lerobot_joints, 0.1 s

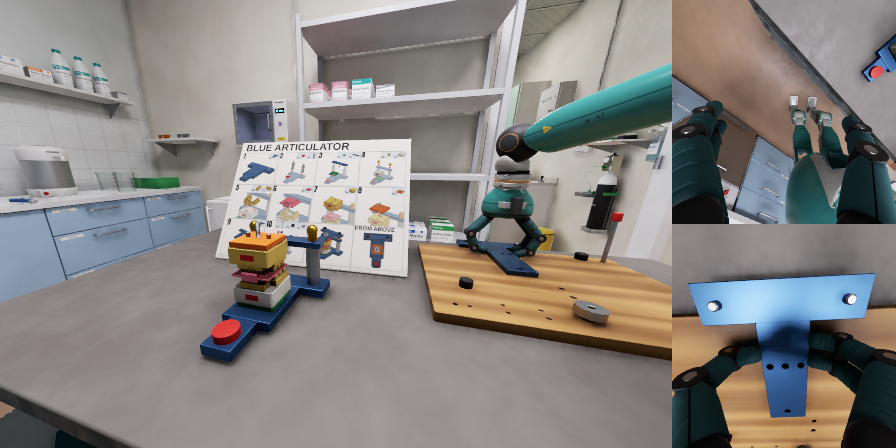R joints 69 86 -71 73 -80 74 -50, 470 -553 16, 0 -1 -100, -63 -78 1, 43, tips 0 -30 129, 12 30 131, -12 30 131. L joints 104 78 -66 115 -69 98 -27, 398 227 232, 0 0 -100, 0 -100 0, 126, tips 0 75 145, 12 -74 147, -12 -74 147. Torso joints 466. Base. Head -24 14. Camera 192 -38 205, 88 -39 -25, -41 -91 0
{"right_j1.pos": 69.1, "right_j2.pos": 86.5, "right_j3.pos": -71.2, "right_j4.pos": 72.7, "right_j5.pos": -80.1, "right_j6.pos": 74.0, "right_j7.pos": -49.6, "right_grip.pos": 34, "right_thumb_x.pos": 0.0, "right_thumb_y.pos": -29.8, "right_thumb_z.pos": 129.5, "right_index_x.pos": 11.5, "right_index_y.pos": 30.1, "right_index_z.pos": 130.6, "right_middle_x.pos": -11.5, "right_middle_y.pos": 30.0, "right_middle_z.pos": 130.5, "left_j1.pos": 104.2, "left_j2.pos": 78.3, "left_j3.pos": -66.1, "left_j4.pos": 115.3, "left_j5.pos": -68.9, "left_j6.pos": 97.9, "left_j7.pos": -27.0, "left_grip.pos": 100, "left_thumb_x.pos": 0.0, "left_thumb_y.pos": 75.1, "left_thumb_z.pos": 145.4, "left_index_x.pos": 11.5, "left_index_y.pos": -74.1, "left_index_z.pos": 146.5, "left_middle_x.pos": -11.5, "left_middle_y.pos": -74.1, "left_middle_z.pos": 146.5, "t1.pos": 466.3, "forward.pos": 0.0, "left.pos": 0.0, "turn_left.pos": 0.0, "pan.pos": -24.0, "tilt.pos": 14.3}

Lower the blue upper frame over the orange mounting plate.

{"right_j1.pos": 69.0, "right_j2.pos": 86.4, "right_j3.pos": -71.2, "right_j4.pos": 72.7, "right_j5.pos": -79.9, "right_j6.pos": 73.8, "right_j7.pos": -49.7, "right_grip.pos": 22, "right_thumb_x.pos": 0.0, "right_thumb_y.pos": -21.1, "right_thumb_z.pos": 125.3, "right_index_x.pos": 11.5, "right_index_y.pos": 22.0, "right_index_z.pos": 127.7, "right_middle_x.pos": -11.5, "right_middle_y.pos": 21.9, "right_middle_z.pos": 127.6, "left_j1.pos": 104.3, "left_j2.pos": 78.3, "left_j3.pos": -66.1, "left_j4.pos": 115.2, "left_j5.pos": -68.8, "left_j6.pos": 97.9, "left_j7.pos": -27.0, "left_grip.pos": 100, "left_thumb_x.pos": 0.0, "left_thumb_y.pos": 75.1, "left_thumb_z.pos": 145.4, "left_index_x.pos": 11.5, "left_index_y.pos": -74.1, "left_index_z.pos": 146.5, "left_middle_x.pos": -11.5, "left_middle_y.pos": -74.1, "left_middle_z.pos": 146.5, "t1.pos": 466.2, "forward.pos": -0.1, "left.pos": 0.2, "turn_left.pos": 0.0, "pan.pos": -24.0, "tilt.pos": 14.3}
